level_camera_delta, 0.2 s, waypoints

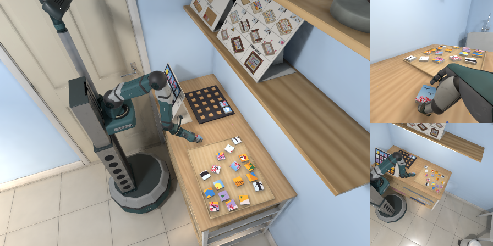R 14 1200 895, 54 74 41, 61 0 -80, 38, tips 15 11 125, 15 83 125, 6 44 74. Base. Camera 1227, -4 76 65, 100 6 0

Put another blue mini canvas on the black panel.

R500510500500500500499t500499500m500500500 B500500500
